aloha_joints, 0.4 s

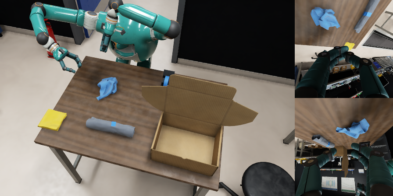R joints 134 102 -95 115 -35 51 39, 482 -177 168, 17 76 -62, -98 22 0, 36, tips 0 -27 146, 12 26 147, -12 26 147. L joints 155 58 -69 101 -72 92 101, 455 11 333, 44 -23 -87, 87 35 35, 0, tips 0 0 143, 12 4 144, -12 -2 146. Torso joints 350. Base. Camera 1321 470 1184, -58 -15 -80, -25 97 1
[2.709, 1.008, -1.213, 1.761, -1.258, 1.610, 1.761, 0.00, 0.000, 0.000, 0.143, 0.012, 0.004, 0.144, -0.012, -0.002, 0.146, 2.343, 1.782, -1.664, 2.014, -0.606, 0.888, 0.677, 0.29, 0.000, -0.027, 0.146, 0.012, 0.026, 0.147, -0.012, 0.026, 0.147, 0.350, 0.000, 0.000, 0.000]

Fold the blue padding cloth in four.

[2.742, 0.987, -1.241, 1.730, -1.352, 1.666, 1.617, 0.00, 0.000, 0.006, 0.146, 0.012, -0.006, 0.147, -0.012, -0.005, 0.146, 2.301, 1.807, -1.667, 2.085, -0.551, 0.743, 0.636, 0.27, 0.000, -0.026, 0.146, 0.012, 0.025, 0.147, -0.012, 0.026, 0.147, 0.350, 0.000, 0.000, 0.000]
